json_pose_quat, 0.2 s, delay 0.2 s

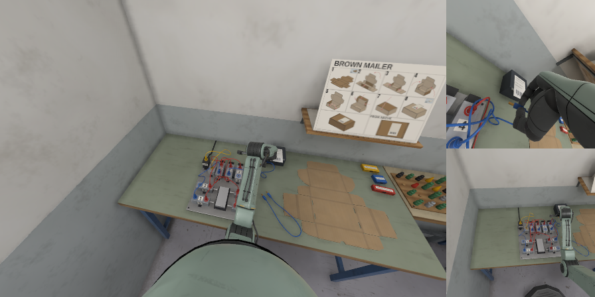R 697 -169 140, 0 -25 -97, 90 -42 11, 0, tips 22 42 129, 25 66 132, 8 54 75, -14 52 67. Base. Head 7 46. Camera 110 9 835, 69 8 -72, 11 -99 0
{"arm": {"position": [0.697, -0.169, 0.140], "rotation": [0.107, 0.839, 0.529, -0.068], "gripper": 0.000, "thumb": [0.022, 0.042, 0.129], "index": [0.025, 0.066, 0.132], "middle": [0.008, 0.054, 0.075], "ring": [-0.014, 0.052, 0.067]}, "base": [0.000, 0.000, 0.000], "head": [0.115, 0.801]}

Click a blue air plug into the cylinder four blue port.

{"arm": {"position": [0.607, -0.154, 0.152], "rotation": [0.178, 0.786, 0.566, -0.175], "thumb": [0.026, 0.067, 0.114], "index": [0.031, 0.042, 0.114], "middle": [0.008, 0.055, 0.075], "ring": [-0.014, 0.051, 0.068]}}
